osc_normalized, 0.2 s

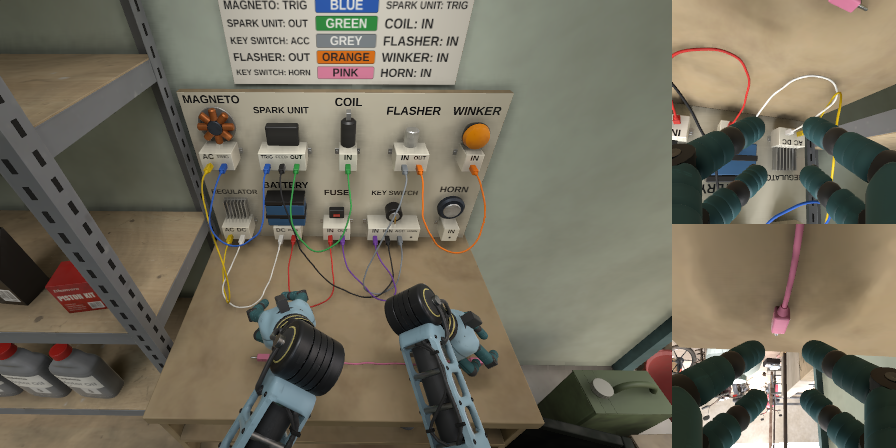R 445 -273 877, 10 -70 -71, 99 14 0, 23, tips 19 -20 131, 19 19 131, -19 19 131, -19 -20 131. L 478 107 955, 71 33 -62, -42 91 0, 23, tips 19 20 131, 19 -20 131, -19 -19 131, -19 19 131. Base. Head 0 41. Camera 137 0 1460, 75 0 -66, 0 -100 0

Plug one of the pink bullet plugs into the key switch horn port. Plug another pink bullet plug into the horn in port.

[0.000, -0.001, -0.008, -0.006, -0.003, -0.007, 0.58, 0.000, 0.000, 0.000, 0.000, 0.000, 0.000, 0.000, 0.000, 0.000, 0.000, 0.000, 0.000, -0.076, 0.092, -0.151, 0.001, 0.014, 0.345, 0.59, 0.000, 0.000, 0.000, 0.000, 0.000, 0.000, 0.000, 0.000, 0.000, 0.000, 0.000, 0.000, 0.000, 0.000, 0.000, 0.000, 0.000]
